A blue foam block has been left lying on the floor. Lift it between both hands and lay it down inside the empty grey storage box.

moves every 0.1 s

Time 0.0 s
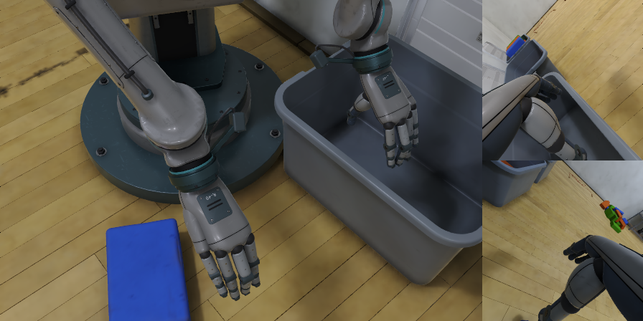C552 R494662335501600500552500415093t515490622i521603619m504605623r487605619l472601598e427557392 L556671393500600500449500586093t515510622i521397619m504395623r487394619l472398598e532541433

hold
Lt505497501i501497499m500499500
Lt531477502i504485493m500489497r499496498
Lt553445490i508472482m501475491r497486493l495495497
Lt550418470i511467474m501465483r494475485l490491494
Lt526423463i509477480m502465476r492469475l486483484
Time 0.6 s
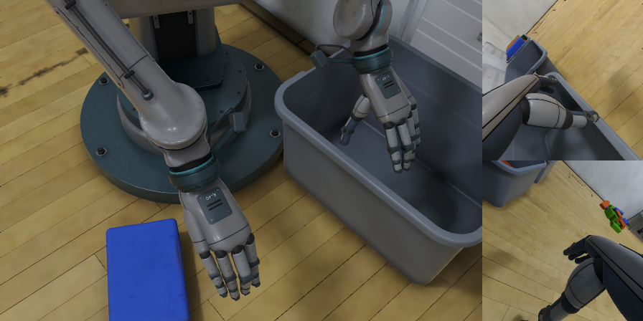C552 R494662335501600500552500415093t515490622i521603619m504605623r487605619l472601598e427557392 L556671393500600500449500586077t566464616i529371604m505372615r485382613l467394596e532541433

Lt504449470m501479483r493477480l486485484
Lt498480487i502495493m501487486l489491487
Lt495492496r498494492l493496493
hold
Rt505503501i501503499m500501500
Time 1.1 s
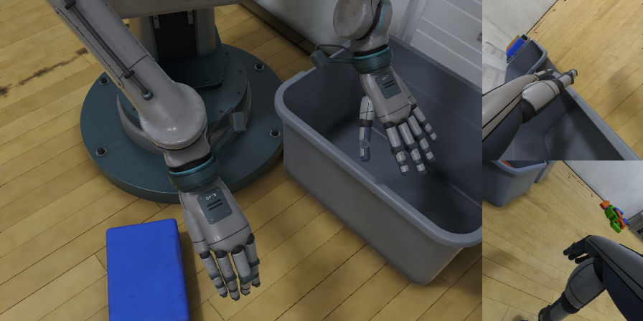C552 R494662335501600500552500415093t515490622i521603619m504605623r487605619l472601598e427557392 L556671393500600500449500586046t570414587i534358589m506348594r478357591l452380579e532541433

Rt531523502i503514494m500510497r499504498
Rt553555490i508528483m501524491r497516492l496505497
Rt550582470i511533474m501538479r493529481l489512491
Rt526577463i509523479m502536475r492530477l484516485
Rt504551470m501523481r493523477l486513486
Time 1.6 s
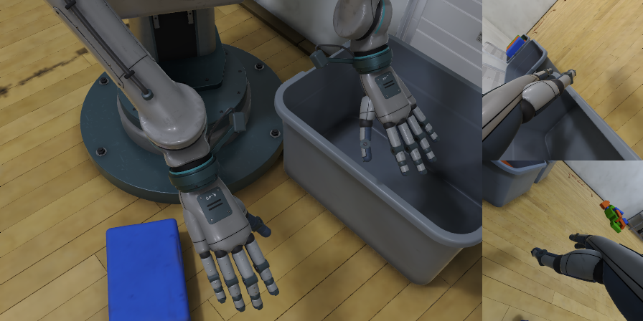C552 R494662335501600500552500415060t575564601i532637596m505641605r481631604l462612591e427557392 L556671393500600500449500586045t569413587i534358589m506348594r478356589l451379578e532541433

Rt498519487i502505493m501510490r496512486l490506491
Rt495508497m500505495l495504493
Rt497503499
Ri500498503m500499502r500499502l499500500 Li500501501m500501501r500501501l500501501
R494499500502504499500i499489512m500490511r501490512l502491510 L496492496502497502500i498509511m500510512r501510511l502508509
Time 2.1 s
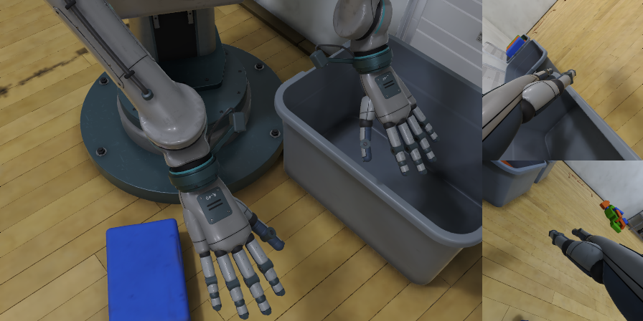C552 R494662335501600500552500415045t569587587i534641590m506652594r478643590l452620579e427557392 L556671393500600500449500586045t569413587i534358589m506348594r478356590l451380579e532541433

R485497501505511496500m500490511l502491510 L490480489505491506500
R473497502509519493500i498490510m500490510r501491510l502492508 L481472482507485511500i499510510m500511511r501511511l503508509
R464502504512524492500i499495505m500486512r501490508l501496504 L471472477509481515500i499509508m500510509r502514512l503511510
R457509507513528491500i499493506m500494505r501489508l501495505 L461479473509479517500i499511508m500512509r501506505l501505504
R454515510513529490500i499493505m500493506r500498502l501494505 L454490473509479517500i499506504m500506504r501508506l501506505
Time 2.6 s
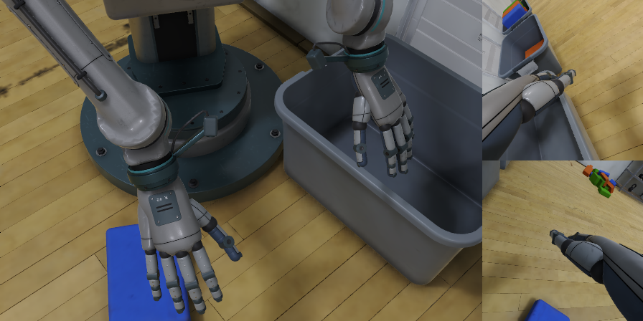C552 R479662337516598514519511402029t569587586i532628604m506635611r479627606l455609591e414555392 L542659384477597510429476566029t569413587i532373605m506364611r480374607l455393593e513536439

R455521513513528491500i500500499m500499500r500500499l500500499 L450503475509480517500i500501500m500500499r500501501l500501500e473512485
R456525514512526492500t499501500i500498501m500498502r501498501l500501499 L448513477508481516500t499499499i500502502m500502501r500502502l501502502e490513481
R459527515512524494500t497503499i499496503m500496503r501494504l501499501 L449520479506482514500t500499500r500502501e503513477
R461529516513523494500t495504498i499493505m500494504r501493505l501496503 L449526480505484512500m500504503e510515474
R464530516513522494500m500495503r501495504 L450530482505486511500e510520472
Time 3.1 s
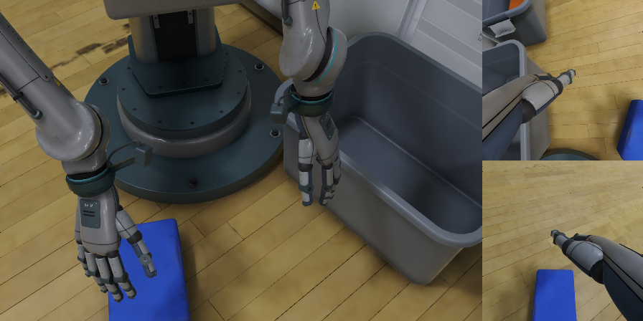C552 R459674345538590522478532408023t567589586i531622608m506632614r480624609l455607593e398560391 L516664372450586510422450537024t569412587i531377608m506368613r480376609l456395594e507543427

R468529515513520495500t502498501i500501499m500500499r500501500 L452532484505487509500e506523472
R470529516513519496500m500502499r500502498 L453534486504488508500e504527471
R472529516514518495500 L453537488504489508500e502531472
R473530517515518494500 L453539489504490508500e500535472
R475529517515518494500 L454540490504490507500e501538473
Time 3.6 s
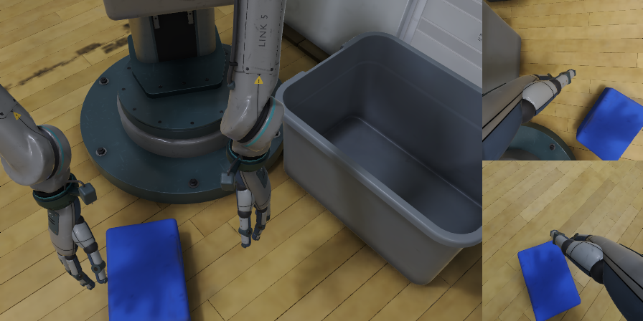C552 R443690354557578526453557433023t568588587i531622608m506631615r480623609l456604595e384571390 L489683365435576505425435514023t569412587i531378609m506369614r480378609l456395595e508559412

R478528517516518493500t501500500 L455540493504490507500e501540476
R481527518517519492500 L456541495505491508500e499544479
R485523516515517492500 L462536497504492507500e500541483
R490518513512514493500 L471529499503493505500e502534488
R495510509508509495500 L483517499502496504500e501521494
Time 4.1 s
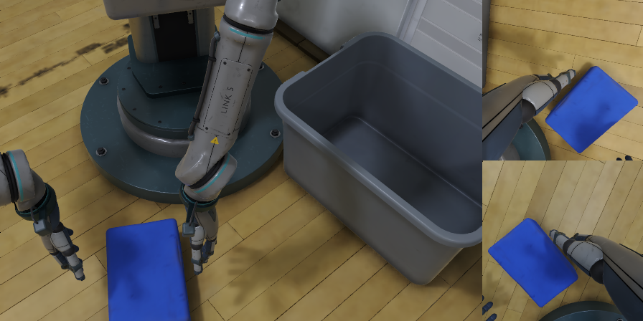C552 R433704363577559524447580473024t569588587i531622608m506631615r480623609l456604595e369587394 L464704362425566499434425495023t569412587i531378609m506369614r480378609l456395595e508581401

R498504504 L493507500e499508498
Le500500500
R500500499
hold
R503505499 L502507498500500499500
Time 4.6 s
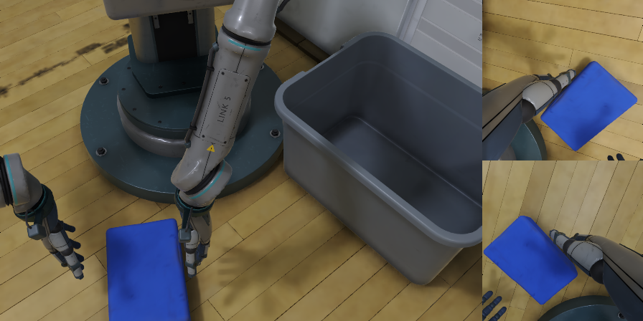C552 R432705364579557523447582477024t569588587i531622608m506631615r480623609l456604595e368589395 L462706362423564499436424494023t569412587i531378609m506369614r480378609l456395595e508583401

R507512497500500499500 L504517496
R509521497500500499500 L501526496500499499500e502525495
R510527500 L496529497e501531495
R511525502 L492526498e500528497
R512515502 L489515498e497518499
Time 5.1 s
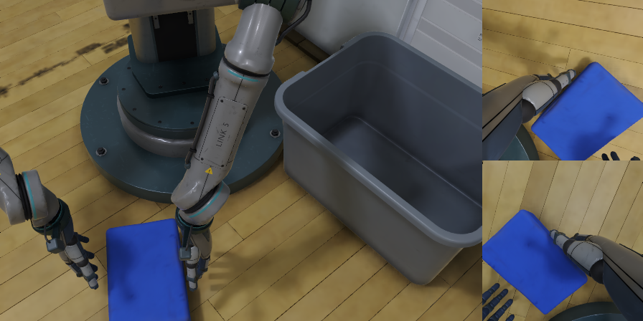C552 R436715363579556524448582477024t569588587i531622608m506631615r480623609l456604595e374597389 L462718360424565499435424493023t569412587i531378609m506369614r480377609l456395595e508596399

R512506502 L489506497e497511500
R510503502 L489502498e496507500
R509501502 L490501499e496505500
R509498502 L491499498e497503500
R509500502 L491500499e497504500
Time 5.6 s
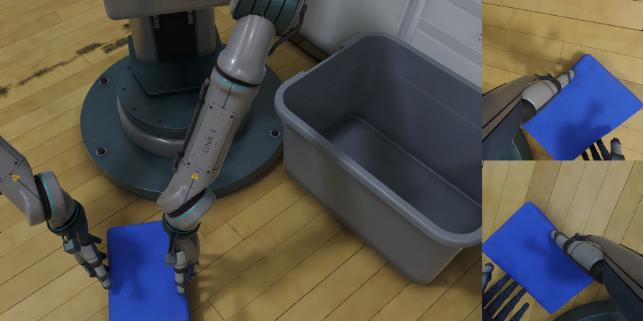C552 R442717364579557523448582477025t569588587i530624607m505632614r480623609l456604595e379597386 L456721359425566498435425493024t569412587i531376607m506369614r480377609l456395595e507600399

R511500502i501498502 L490500498e496505500
R509500502500499499500m500497501 L491500499i500504502e497505499
Ri501495504r500499501 L493500499i500505503m500503502
R505500501i501493505m501494503 Li500506504m500504503r500502502
Ri502492505m501494504r500498502 Li500507504
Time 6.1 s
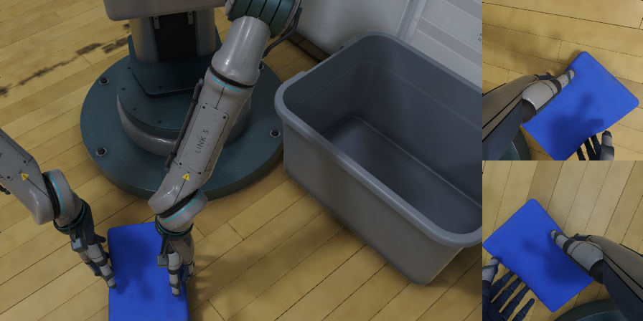C552 R444717365578558523447581477027t569588587i530626606m505634612r480624608l456604595e382596384 L454720358426567499433426493026t569412587i531374606m505367612r480375608l456395595e505601399

Rm501493505 Li500508505m500505504r501503503
Ri502492505m501493505r500497502 Li500508505m500506504
R505498501m501493505r500497502e499501500 L496498500i500508505e503500499
R505492501i502492504m501493505e499495500 L496493500i500508505m500506504r501504502e502494499
R505484501i502492504m501493504e497488501 L496485500i500508505e502487500
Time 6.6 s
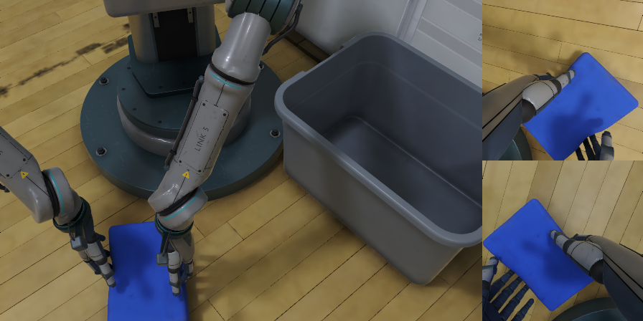C552 R444715365578558523446581478025t569588587i531623608m505632614r480623610l456604595e383594384 L454718358426567499433426493024t569412587i531376607m506368614r481376609l456395595e505600399

R504477501m501492504e495482502 L495478501i500508505m500506504r500504502e502480500
R505472500e495478503 L495473501i500508505e501474499
R505475500m501493504e495481503 L495476501e501478499
R505480500e496485502 L495481501m500506503r500504503e502483499
R505481500e496485501 L496482501i499508504e502485500
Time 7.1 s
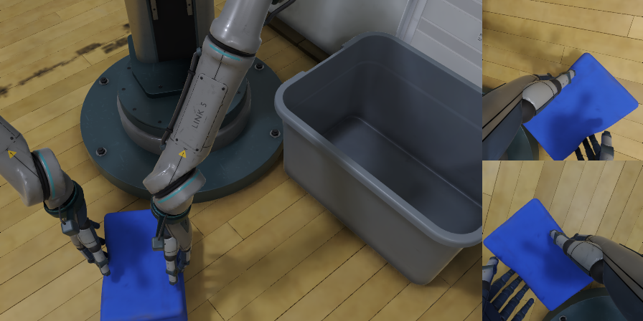C552 R444703365578558523446581478024t569588587i531622608m505631614r480622610l456604595e382583384 L454706358426567499433426494023t569412587i532378608m506369614r481376609l456395595e505587399

R505478500i502494504e496483501 L496479501r499504503e502482500
R504477500e496481502 L495478500m499506503e501480499
R504481501r501500500e498484501 L495482501i499507504r499504502e500484499
R505488501e499491500 L495489501e501491500
Rm502493505
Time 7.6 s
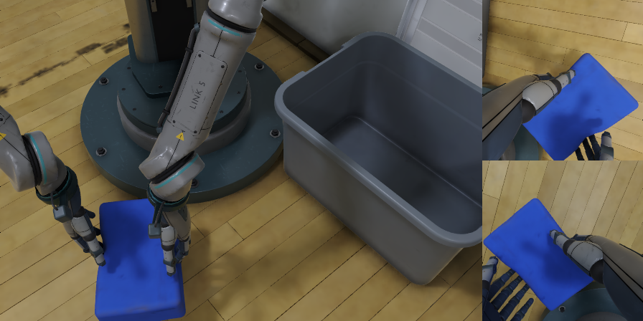C552 R444694365578558523446581478024t569588587i531623608m505631614r480623610l456604595e382573384 L454697358426567499433426494022t569412587i531379608m506370614r480377610l456395595e505578399

Li499506504m499505503
Ri502493504
Rm501492505 Lm499504503
Lr500503501
Rm501492504 Lm500505504
Rr499500500e487511506 Li500507504
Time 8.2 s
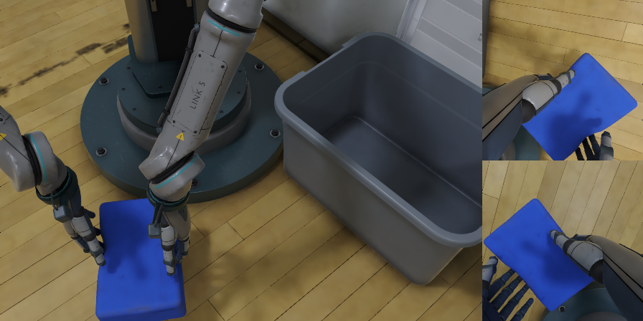C552 R444694365578558523446581478024t569588587i531622608m506631615r480623610l456604595e382573384 L454697358426567499433426494023t569412587i531378608m505369614r480377609l456395595e505577399

R505499500i502493503e478516511
Rm501492504e478519513 Le501502499
R505499501i502493503e480521514
Re481520514
R505499500e483519514 Lr500503503
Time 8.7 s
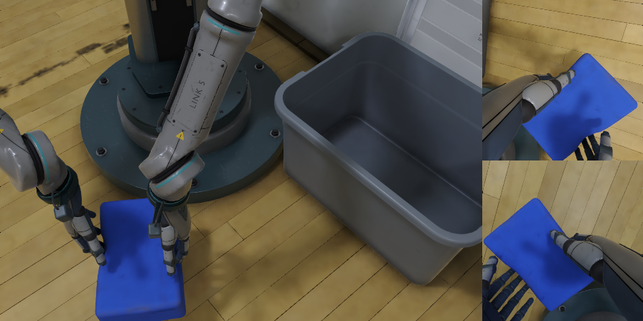C552 R444694365578558523446581478023t569588587i531622608m506630614r480623609l456604595e373581390 L454697358426567498433426494023t569412587i531378608m506369615r480377609l456395595e505577399

Re484522515
Re486521515 Lm500506503
R505498500e488518514 L495499501
R508491495 L498492496e510499498
R512480488500498497500i502494504 L502482489500499502500m500506503r499504502e515493498
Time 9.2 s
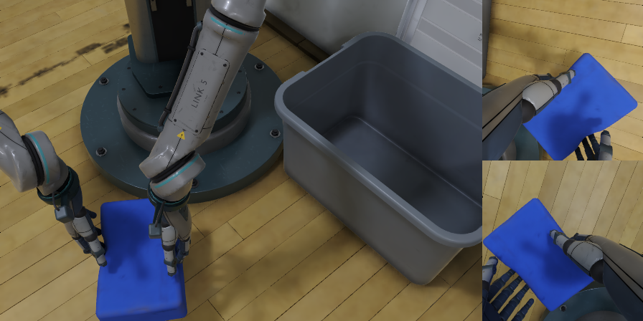C552 R445692363578558523446581478023t569588587i531622608m506630614r480623609l456604595e367589396 L455695356426567498433426493023t569412587i531378608m506369614r480377609l456395595e506577399

R519468483499497497500 L510470485500498502500r499504502e519483498
R526462484499496497500 L517463486500497503500
R534459490500495498500r501500500 L524459491500497503500r500504502
R539459496500496498500m501493505 L529460498500497502500m499505503
R542461505500496497500 L532463506500497502500i499507504
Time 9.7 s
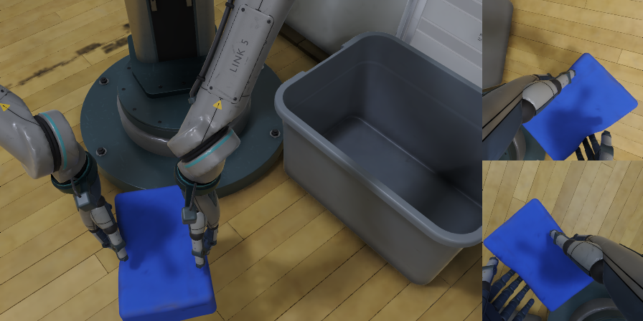C552 R459672358577558526447581475024t569588587i531622608m506631614r480624609l456604595e371582391 L470675352426567494433426490023t569412587i531378608m506370614r480378609l456395595e518561400

R544465511500496497500 L535466512501497503500
R545468516500496497500 L536469517501497503500
R545471520500496497500 L536472521500497503500
R545474523500496497500r500499501 L537475524500498502500
R545476525499496498500r500498501 L536477525500498502500
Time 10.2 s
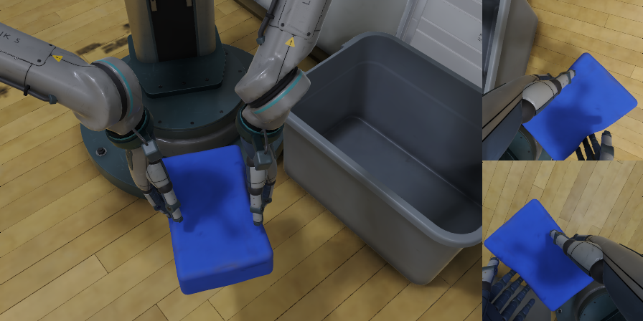C552 R481657367576558531449581473024t569588587i531622608m506631615r480624609l456604595e381576385 L492660362427567491434426487023t569412587i531378608m505370614r480377609l456395595e533542409

R545478528500496498500i501493503m500491504 L536479528500497502500
R545479529500496497500 L537480529500497503500
R544481529500496497500 L536482529500498503500r500503502e535483532
R545481530500496497500m501492504 L536483531500498502500e534485535
R544483531500496497500i502494504 L536484532500497502500
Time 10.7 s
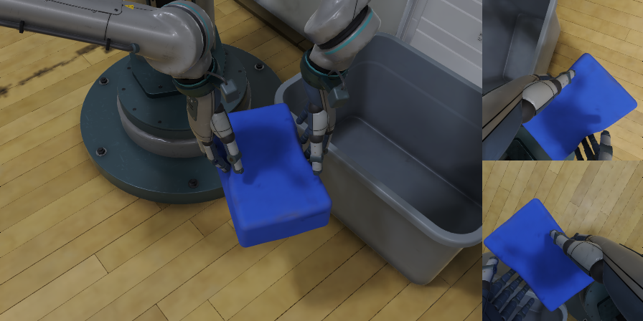C552 R503647383574558535450581470023t569588587i531622608m505630614r480623609l456604595e398572378 L514650377427567487435426484023t569412587i531378608m505369614r480377609l456395595e549530425

R544484531500496497500 L535486532500497502500
R543485531500496497500m501493504 L534487532501498502500
R541486530500496497500 L533488531501498502500m500505504
R539487529 L531489529500497503500i500507503
R537488528500497497500 L529491528500497503500m500506504e520498542
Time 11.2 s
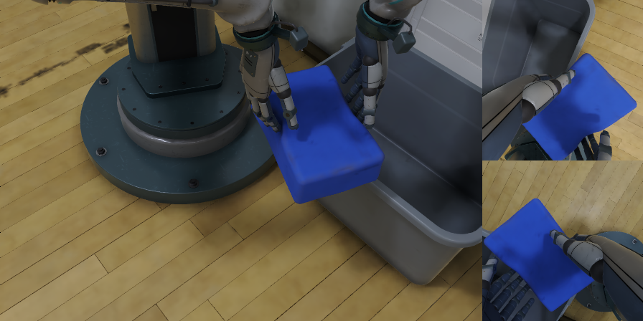C552 R523641399572558538451581468024t569588587i531622608m505630614r480623609l456604595e419569376 L535643393427567484436426480023t569412587i531378608m506369615r480377609l456395595e560523447

R535490526500496497500r501500500 L526492527500498502500e515499539
R534491525500496497500m502493505 L525492526500498502500m500506503r499504503e510499536
R533491525500497497500 L524493525500498502500e502495529
R532491524500497497500 L523494524500498502500i499506504e485486511
R532491523500497497500m501492505 L523494524500498502500e473481497
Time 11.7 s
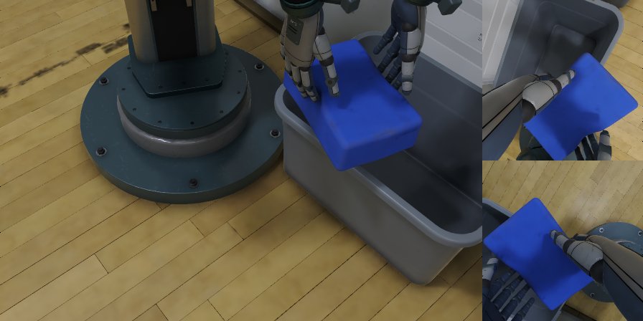C552 R539636411570559541453581465024t569588587i531623608m506631614r480623609l456604595e436568379 L550639407428567481437426478023t569412587i531378608m506369614r480376609l456395595e560519462

R532492522500497497500m501491505r500499501 L524494523500497502500r500505502e475484494
R532492523500496497500i502493504e527510510 L525494523499497502500i499507505e482490496
R533492524500496497500 L525494523499497502500e488494499
R533493522501496497500 L524495522500497502500e495497500
R533494522501496497500 L525496522500497502500e499499501
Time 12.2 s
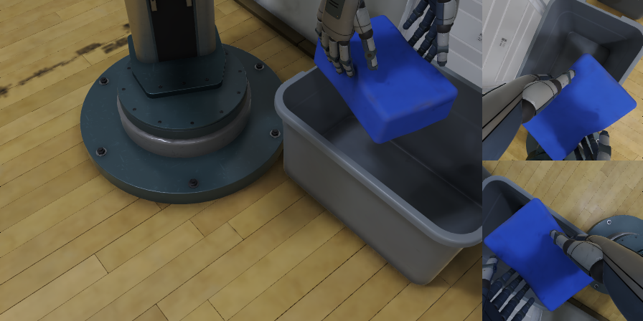C552 R555633423568559545454581463024t569588587i531623608m506631615r480623609l456604595e452570386 L566636419430567477438426475023t569412587i531377608m506369614r480377609l456395595e550513460

R531495520500496496500 L523497520500497503500m499506503e501501499
R529495518500496496500 L520498518500497503500e501502495
R520495511501497497500 L512499511i500508504e501501496
R511497506i502492504 L503500504499499502500e502501499
Lm500506504
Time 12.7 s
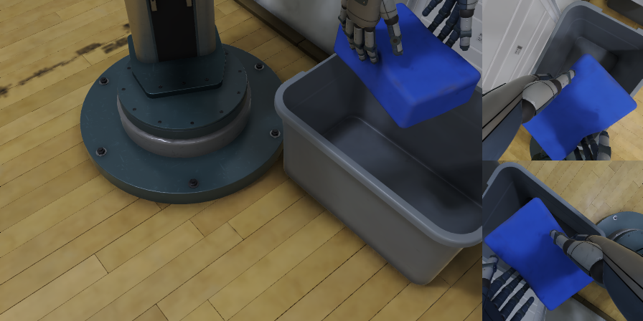C552 R563632429566558547456581462024t569588587i531622608m506631615r480623609l456604595e462571393 L575635425430567475439426473023t569412587i531378609m505370614r480377609l456395595e550513458

hold
hold
Rm501492504
R503501501 L494502500i499506504
R503504501e499507499 L494506500e502505501
R503508501i502494503r500499500e499511499 L495510499r499503503e502510501
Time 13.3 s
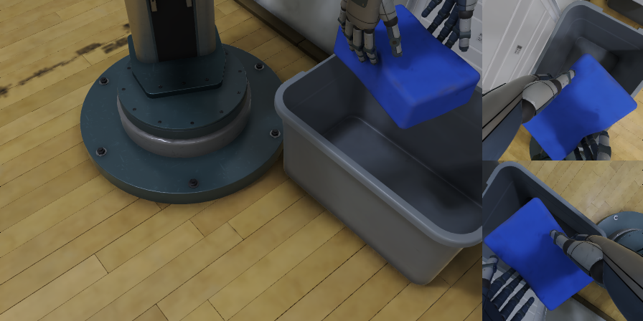C552 R563633429566558547456581462023t569588587i531622609m506630614r480623609l456604595e462572393 L575636425431567475438426472023t569412587i531378608m506369614r480377609l456395595e550514458

R503512501e499516499 L495514499i499507504e502515502
R504515500e499519499 L495517499e502518503
R504519501e499522499 L494521500e503521502
R503523501e500525499 L495525499r500505503e505523501
R503525501e500526499 L495528499e507524500
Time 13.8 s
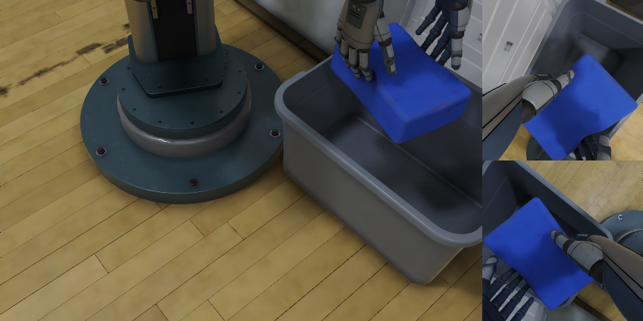C552 R563644429566558547456581461024t569588587i531622608m506630614r480623609l456604595e462582393 L576647425430567475439426472023t569412587i531378609m506369614r480377610l456395595e550524458

R504522501e499525499 L495525499e505523501
R504520501i503494504e500524499 L495522500i500507503r500505502e503522502
R503520501r500500501e499523499 L495521500e502521502
R503521501e499523499 L495522499e503522501
R504518501i502493504e499522499 L495521499r500504502e502521502
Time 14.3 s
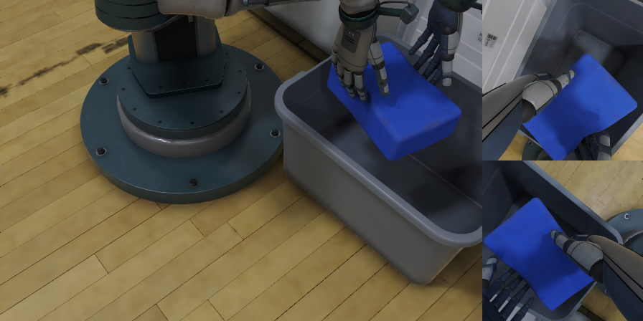C552 R563656429566558547456581462024t569588587i531623608m506631614r480623610l456604595e462594393 L575659425430567475439426472023t569412587i531378608m506370614r480378609l456395595e551536457

R504518501e499523499 L495521499i499506504e502521502
R503518501e499523499 L495521499e502521502
R503519501i502493504m501492505r500499500e499522499 L495521499e503521502
R504519501e500522499 L495521500m499506504e502521502
R504519502e500523500 L495521500e501521502
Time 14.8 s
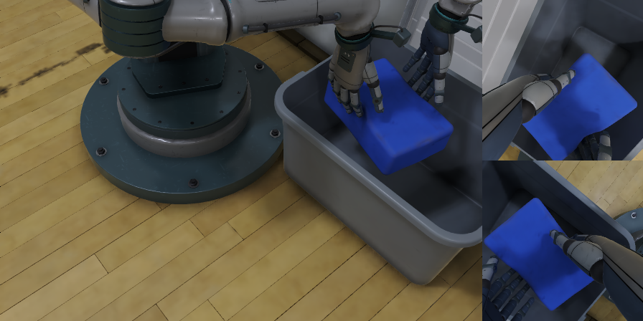C552 R564667429566558547456581462024t569588587i531623608m506631614r480623609l456604595e462605393 L575670425430567475439426472023t569412587i531377608m505369614r480377609l456395595e551547457

R503520502m501491505e499524499 L495522499e502522502
R503519501e499523499 L495521499r500503502e502522502
R504520501e499523499 L495522499e503522502
R504518501e499522499 L495521499m500506503e502521502
R503520501i501493504e499523499 L495522499e502521502
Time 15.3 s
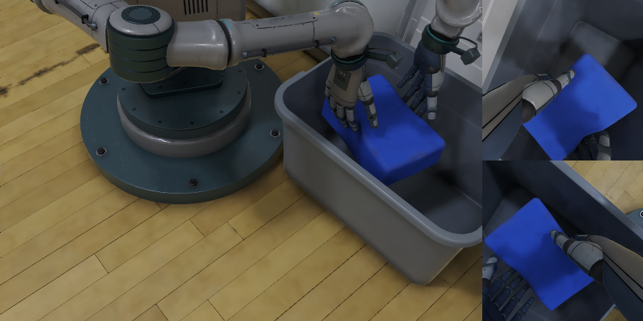C552 R564679429566558547456581462024t569588587i531622608m506630614r480623609l456604595e462616393 L575682425430567475439426472023t569412587i531377608m505369614r480376609l456395595e551558457

R503520501e499524499 L495521499e502521502
R504520501e499524499 L495522499i500507505r500505503e503521502
R504518501i501492503e499522499 L495520500e502521502
R503519501e499522499 L495521500i500508505e502521502
R503518501i502493503e499522499 L495521499e502521502
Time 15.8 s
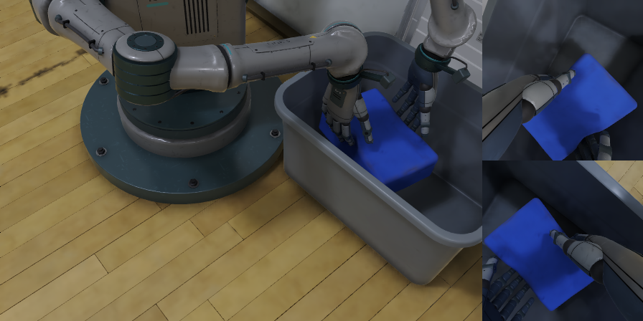C552 R563690429566558547456581462023t569588587i531621608m505630615r480623609l456604595e462628393 L575693425430567475439426472023t569412587i531378609m506369614r480377609l456395595e551570457

R504519501e499523499 L495521499m499507504e502521502
R504519501r500501500e500523499 L495521499e502521502
R504518502m501492505e499522499 L495521499i499507503r499504503e502521502
R503520501e499523499 L495522499e503522502
R503519501r500499500e499523499 L495521499e502521502
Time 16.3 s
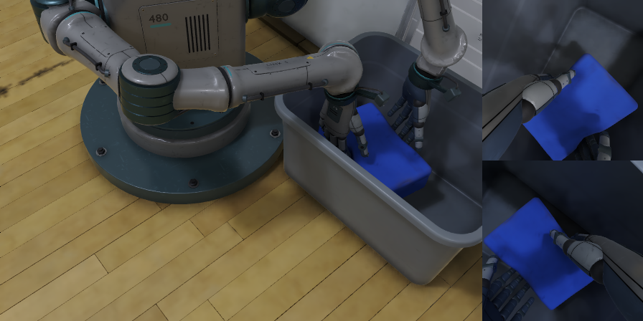C552 R563701429566558547456581462024t569588587i531622608m505631615r480624609l456604595e462639393 L575704425430567475439426472023t569412587i531378608m505370614r480377610l456395595e551581457

R504517501i502493504e499522499 L495519499m500506503e500520503
R504512501e499519499 L495515500e498518504
R503508501i502493505e499514499 L495510500e499513503
R503504501e499508499 L494506499i500506504e502507502
L495503499e504502502
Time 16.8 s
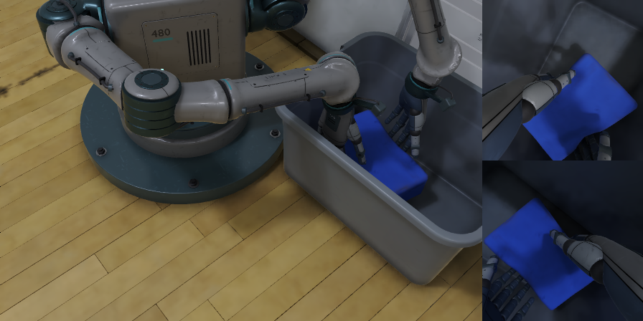C552 R563707429567558547456581462024t569588587i531622608m505631615r480623609l456604595e462646393 L575710425430567475439426472023t569412587i531378608m506370614r480377610l456395595e549588458

Lr500505502
Rm502491504
Lm500505504
Lr500504502
R503503502 L495505501
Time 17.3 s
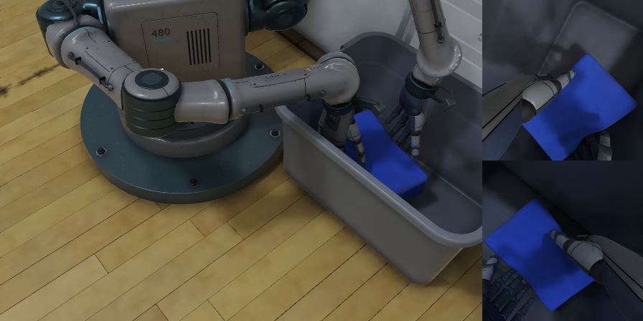C552 R563707429567558547456581462023t569588587i531622609m506630614r480623609l456604595e462646393 L576710425431567475439426472023t569412587i531378608m506369615r480378609l456395595e550588458

R502509504500500497500i502493503 L497511504500501503500e508506494
R501515506500501497500m501492505 L498517506500502503500e511509488
R501517506 L499519506499502502500r500503502e512510487
R501516505501500498500 L499518504e512510490
R501514502 L497516502i499506503
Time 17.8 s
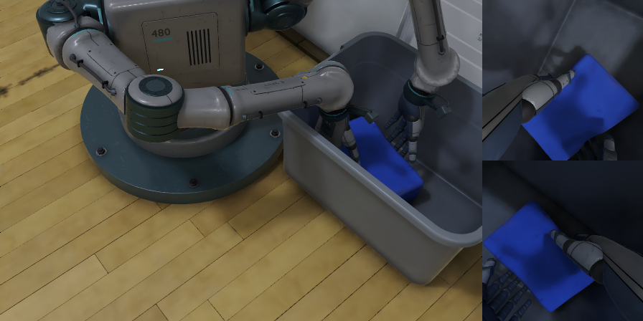C552 R563715431568558546456582463022t569588587i531620609m506629616r480623609l456604595e463650393 L577718428429567476438426474023t569412587i531378609m506370615r480378610l456395595e554592452

R502510501i501495503m501494504 L496512500
Ri501496502m501495503
Lm499504502r500502501
Ri501496502m501495503
Ri501496502m500496502 Lm499503501r500501501
R500501499500500499500i501497502 L498502501i500504503
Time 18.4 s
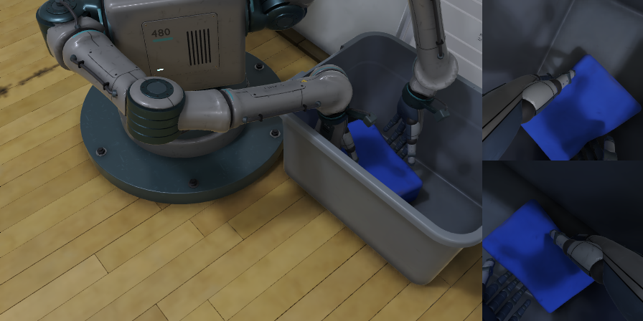C552 R563717431568558545456581463022t569588587i531621608m506629615r480623609l456604595e463651393 L577720428430567476438426474022t569412587i531379609m505371615r480378610l456395595e556594451

R496501496499500500500 L504501504m500503501r500501501
R492499494498499502500m501497502 L508499506m500502501
R490497493498499503500 L511497507i499503502r500499499e502502498
R491494494498500503500i500501500m500503499 L511493507500500501500i500499499m500497499r500498499e498500495
R494491496499500502500i499503498m499504497 L508489504i500496497e494497496
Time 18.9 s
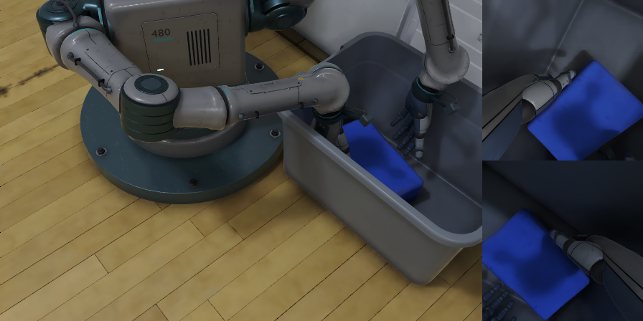C552 R558715428565563543452578460021t569588587i532619610m506628617r480623609l456604595e461648392 L582717431428566476439425474020t569412587i531381611m505372616r480378610l456395595e557594451

R496484498i499503498 L504483502m500497499e486493494
R498475499i499502498 L501475501i500497498m500499499e477490489
R500467499m500501499 L502466496e470490484
R500462498i500501500 L506461487e469492483
R500460497i501508495m500508494r499507495l498506495 L510460479i501493495m500492494r499493494l498495496e474495484
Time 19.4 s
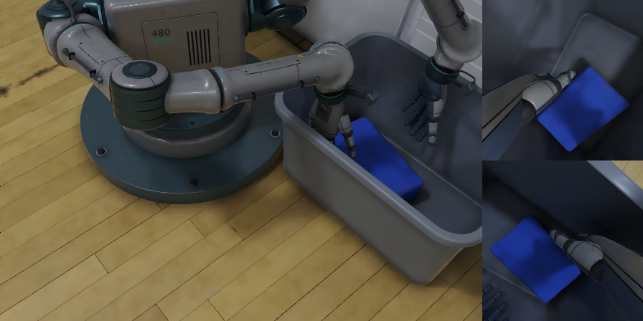C552 R557698427565563543452578460024t569588587i531622608m506630614r480623609l456604595e459640391 L584701428429566476439425474023t569412587i531378608m505370614r480377610l456395595e544590445

R500461496i501507495 L512461473e480499485
R500463496i501510492m500512491r499511491l498509493 L513463470i502489491m500488490r499489490l498491492e487500490
R500465496i502512488m500513488r499513487l498510490 L513465470i502488488m500486487r498487488l498490490e494500496
R500467497i501507493m500508493r499508493l499506494 L512467474i501493493m500492492r499492493l499494494e497499499
R500472498500500501500i501509489m500510489r499510489l498507491 L509472481i501491490m500490489r499491490l498493491e498499501
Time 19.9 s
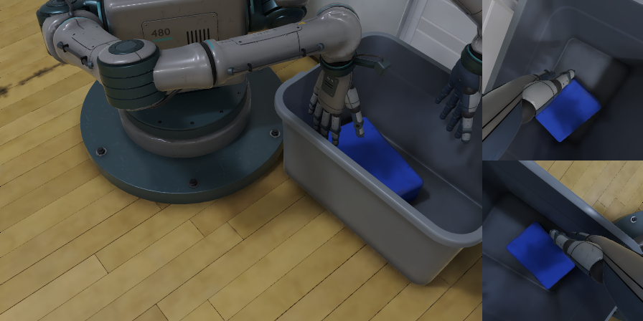C552 R557679426564563543451578460039t569588587i533637596m506647601r478639596l453617584e457630393 L591681413429566477439425474039t569412587i533363595m505353600r478361596l453383584e536589440

R500480499 L506479489
R500491500 L503491495
R500498500
L500500500
hold
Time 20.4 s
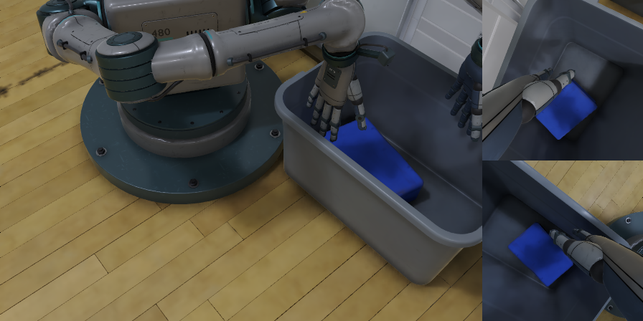C552 R557675426564563543451577459044t569588587i534642589m506652594r478644589l452620578e457628394 L592677411428566477440425474044t569412587i534358589m505347593r478357590l452379578e536589441

R500499500 L500499500
R500493500e500493499 L500494500e500493500
R500485500e500485499 L500485500e500484500
R500478500e500479500 L500478500e499479500
R500474500e500476501 L500474500e498478502
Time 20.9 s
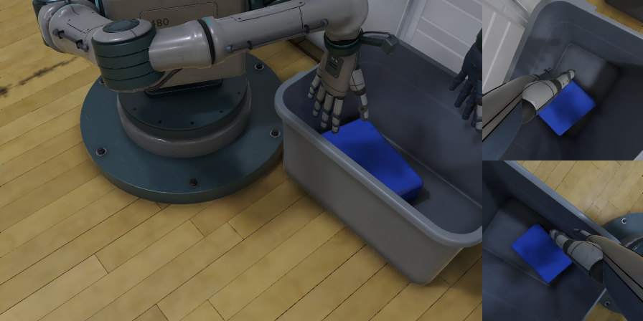C552 R557667426564563543451577460044t569588587i534642589m506652594r478644589l452620578e457622394 L592670411428566476440425474044t569412587i534358589m505347593r478357590l452379578e536583441

R500476500e500478501 L500475500e499479502
R500480500e500480500 L500479500e500480500
R501480500e500480500 L500480500e500480500
R500481500e500481499 L500482500e500480500
R500481500e500481499 L500482500e501480499
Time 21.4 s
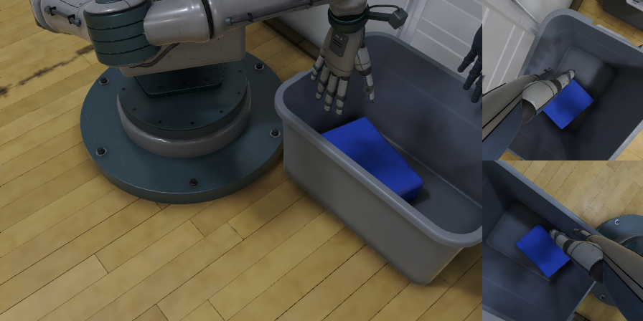C552 R557656426564563543451577459044t569588587i534642589m506652594r478644589l452620578e457610394 L592658411428566476439425474044t569412587i534358589m505347593r478357590l452379578e536572441

R500485500e500482499 L500485500e502481498
R500492500e500488499 L500491500e502487498
hold
hold
hold
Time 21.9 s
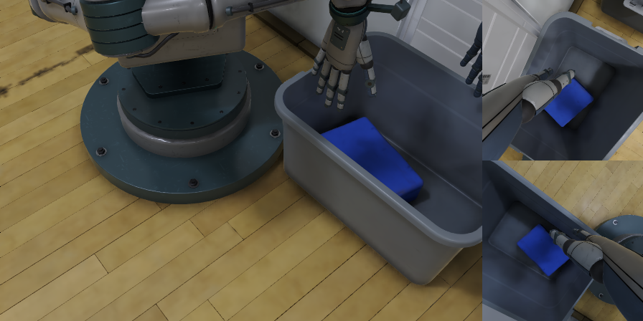C552 R557653426564563543451577460044t569588587i534642589m506652594r478644589l452620578e457606394 L592655411428566477440425474044t569412587i534358589m505347593r478357590l452379578e536566441

hold
hold
hold
hold
hold
